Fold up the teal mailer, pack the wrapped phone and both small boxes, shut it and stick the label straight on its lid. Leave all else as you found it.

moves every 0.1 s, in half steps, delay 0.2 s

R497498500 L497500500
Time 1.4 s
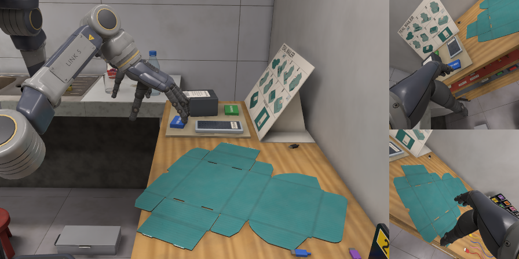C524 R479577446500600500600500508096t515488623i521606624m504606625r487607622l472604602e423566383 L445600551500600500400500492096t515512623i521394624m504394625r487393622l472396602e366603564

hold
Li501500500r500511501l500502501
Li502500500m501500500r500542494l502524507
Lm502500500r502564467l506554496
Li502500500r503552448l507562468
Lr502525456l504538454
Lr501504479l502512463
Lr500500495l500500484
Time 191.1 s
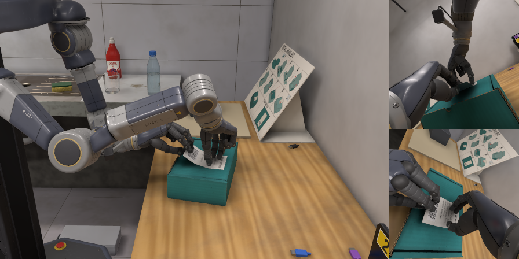C524 R512612459500600500547500588027t515526624i523568625m506568626r490540566l478539559e433591429 L496609465586549487450587498000t515460624i523451625m507448624r490457556l478458551e418624546

R510492499
R524492496t500499501
R533496494
R523508495
R507514499
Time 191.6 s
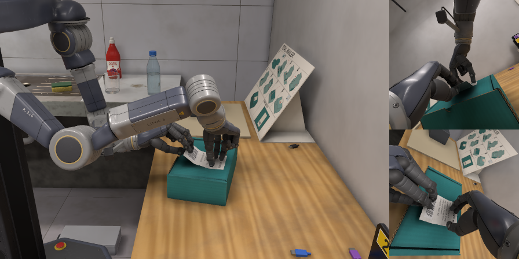C524 R515612458500600500547500588027t515526624i523568625m506568626r490540566l478539559e434589429 L496609465586549487450587498000t515460624i523451625m507448624r490457556l478458551e418624546

R499512499
R497514500
Rt499500499
hold
Rt499501499 Lt503484494m499507497
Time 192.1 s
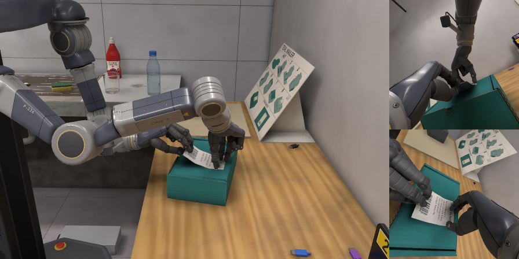C524 R517612458501600500547500588027t516525625i523568625m507567625r490540566l478539559e436587429 L496609465586549487450587498000t515460624i523451625m507448624r490457556l478458551e418624546

Rm500502501
Rt500503500m499500500 Lt502488496i498509497m499505498
Rt500508499i500498500m500498500r500501498l501500499 L501496501501500504500t501496499i499503499m500502499
Rt500512498i500496499m500495499r500500497l501501497 L504494502503500511500t500501500i500499500m500499500
Rr500500497 L506494500504500518500t500502500i500497500m500497500
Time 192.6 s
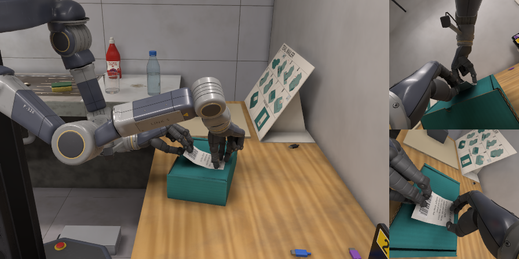C524 R517612458501600500547500588028t515525624i523568625m506567625r490540566l478539559e436587429 L496609465586550487450586498000t515460624i523451625m507448625r490457556l478458551e418624546

Rt500506499m500498500r500500497l501500497 L506496500505498526500t500503500i500496500m500496500
Rt500499500i500498500m500502500r500500497l500500498 L504496502506500527500t500504500i500495500m500495500
Rt500496501i500499501r500500497l500500498 L503498500506500527500t499508500i500490500m500492500r500502504l501501504
Rt500495501i500500501m500504501r500501498l500501498 L500500500505500526500t499509500r500501504l500501503
Rt500495501l500501499 L496500501505500523500t498509500r500502507l501502506
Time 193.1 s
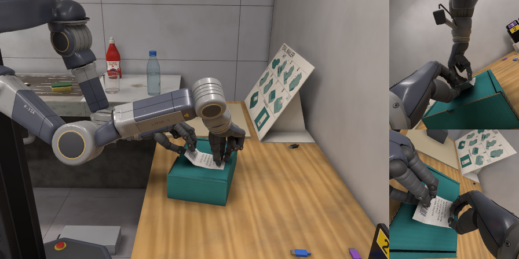C524 R518613458501600501547499588015t515535622i524566624m506563624r490540561l479540555e436587430 L497608465574567489433574502005t516464624i523446625m507443625r490457556l478458551e422623543

Rt500496501i500501501r500501501l500500501 L493500501504500518500t499506500i500497500l500500503
Rt500496501r500500502l500499502 L489500500502500514500r500500503l500500503
Rm500502501r500500503l500499503 L487498501t499502500r500500502l500500502
Lt500496500r500500502
Ri500501500r500500502
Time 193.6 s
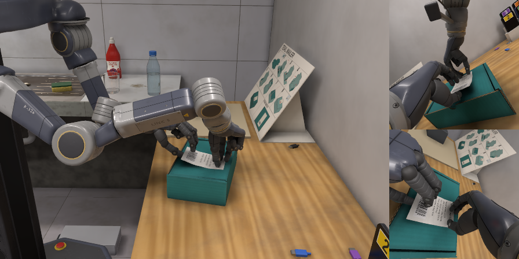C524 R517612458501600501547499588021t516530623i523566625m506566625r490541561l478540555e436587429 L495609465561579492421561504021t515474624i523438625m507438625r490459563l478460557e426621539

Rt500497501l501500501 Lr500500502l501500501
Lt500498500
Rr500500501
Rl500500501 L500500500l500501501
L501500499
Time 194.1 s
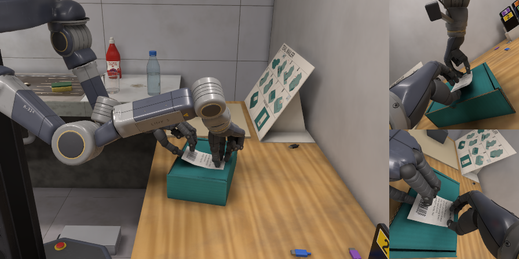C524 R517612458501600501547499588022t516530624i523566625m506566625r490541564l479539557e436587429 L495609466561579492421561504017t515470624i523438625m507438625r490460566l478460559e426621539

hold
L499500499
hold
hold
L476496509t500509500i500490500m500490500
L454488524t500510500
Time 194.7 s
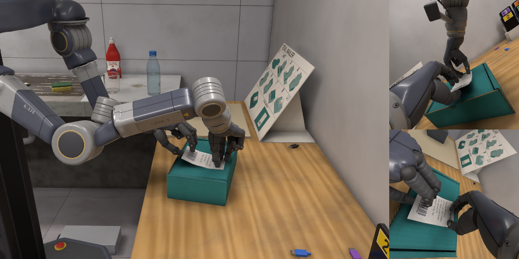C524 R517612458501600500547499588022t516530624i523566625m506566625r490541565l479539558e436587430 L495609465561579492421561504017t515469624i523438625m507438625r490460566l478461560e427621539

L455476546
L469466566
L487464579
R496510498 L499466583
R490500501 L505470586
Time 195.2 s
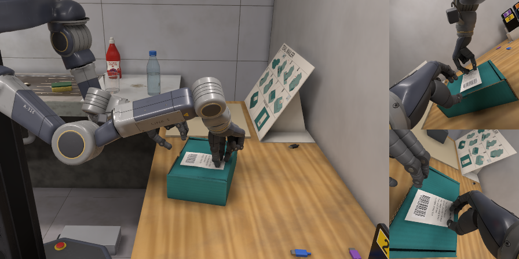C524 R517612458501600500547499588022t516530624i523566625m506566625r490541565l479539558e436587430 L486605475561579492421561504036t515479624i523428625m507428625r490460566l478461560e419624544

R483490508 L505472584
R467490526 L503476567
R457498539t500499500i500501500m500501500r500500502l500500501 L499482548
R470510529 L499492525
R488514508 L500498508
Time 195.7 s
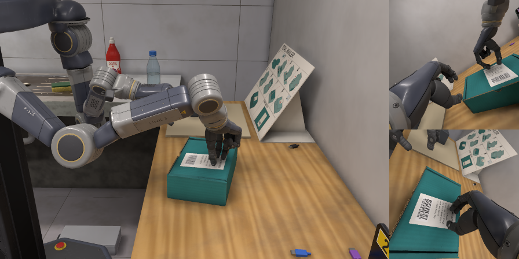C524 R514611460500600500547500588025t515527625i523567625m506567625r490541565l479539558e435590430 L487597496561579492421561504037t515479624i523428625m507428625r490460566l478461560e406626551

R494502497
R488490490
R472490480e486510480
R460498475
R469510482
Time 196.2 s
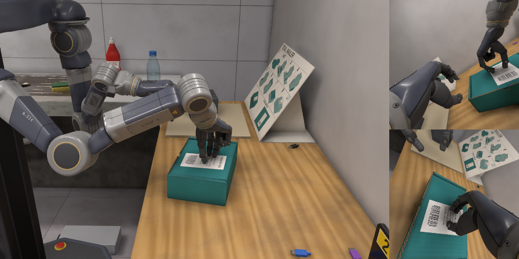C524 R509612463500600500547500588026t515526624i523568625m506568625r490541566l479539559e432594430 L488596500561579492421561504037t515479624i523428625m507428625r490460566l478461560e404627551

R489514494
R498500504
R497490511
R495490524
R492498532
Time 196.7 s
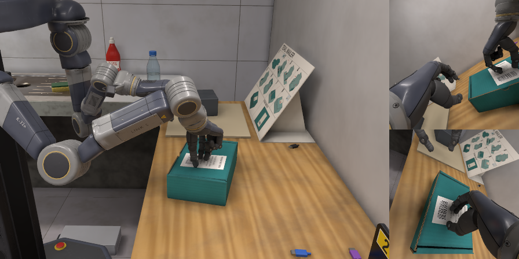C524 R504613460500600500547500588027t515526624i523568625m506568625r490541566l479539559e428598427 L487596500561579492421561504037t515479624i523428625m507428625r490460566l478461560e404626551

R492510524
R494514508
R493500498
R486490494
R469490491
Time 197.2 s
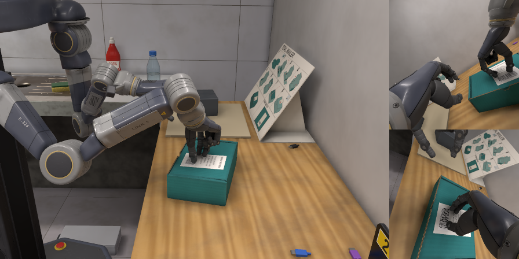C524 R503613465501600500547500588026t515526624i523568625m506567625r490541566l479539559e428599429 L487596500561579492421561504037t515479624i523428625m507428625r490460566l478461560e404626551

R456498489
R466510491
R489514497
R500500503
R503488509
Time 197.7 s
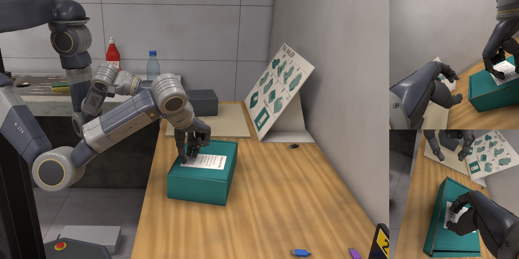C524 R496613463500600500547500588027t515526624i523568625m506568625r490541566l479539559e423603428 L487596499561579492421561504037t515479624i523428625m507428625r490460566l478461560e404626551

R505490523
R505498534
R504508524
R500516508
R497514500
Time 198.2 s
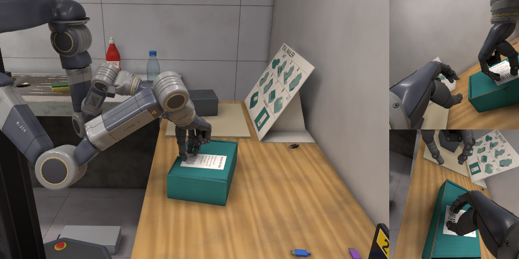C524 R497612467500600500547500588027t515526624i523568625m506568625r490541566l479539559e425602429 L488596499561579492421561504037t515479624i523428625m507428625r490460566l478461560e404626551

R497506497
R496480493501502501500t500499500
R492452480501506501500
R484442449500516500500
R474450417500526500500
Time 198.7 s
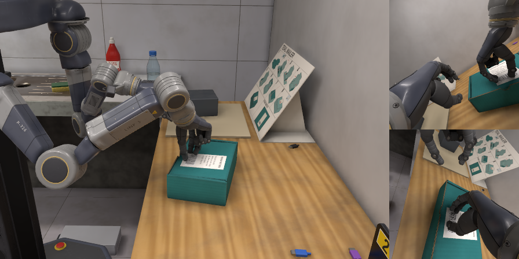C524 R497612468500600500547500588027t515526624i523568625m506568625r490541566l479539559e425602430 L487596500561579492421561504037t515479624i523428625m507428625r490460566l478461560e404626551

R470456402500530500500
R470460402500532500500
R471462403499532501500
R471464406499530501500
R476468423500524500500
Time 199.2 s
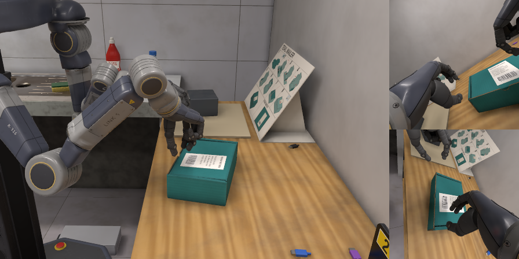C524 R491598447501600500566499575028t515525624i523568625m506568625r490541566l479539559e422601422 L487596499561579492421561504037t515479624i523428625m507428625r490460566l478461560e404626551

R483476447500516500500e490488466
R491488473499508501500
R496496493
hold
R500500503500500500500
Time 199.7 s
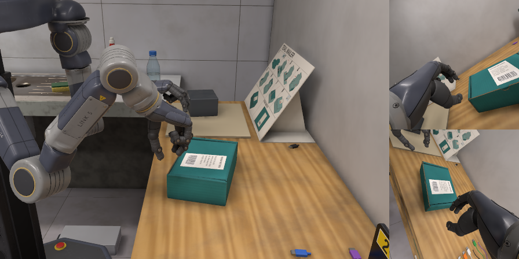C524 R486592429500600500579499561028t515525624i523568625m506568625r490541566l479539559e419599413 L487596499561579492421561504037t515479624i523428625m507428625r490460566l478461560e404626551

hold
hold
hold
hold
R497498503
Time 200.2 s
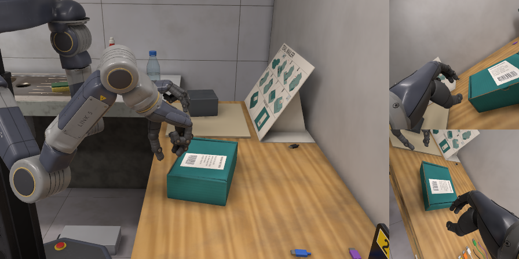C524 R486592428500600500580500560028t515525624i523568625m506568625r490541566l479539559e419599413 L487596499561579492421561504037t515479624i523428625m507428625r490460566l478461560e404626551

hold
hold
hold
hold
hold
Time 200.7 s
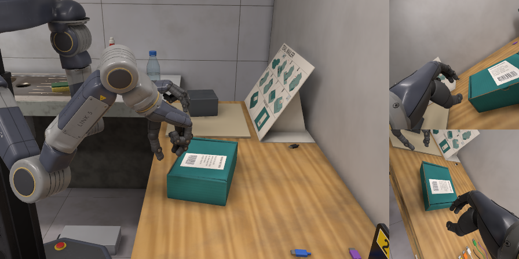C524 R486592429500600500580500560028t515525624i523568625m506568625r490541566l479539559e419599413 L487596499561579492421561504037t515479624i523428625m507428625r490460566l478461560e404626551

done
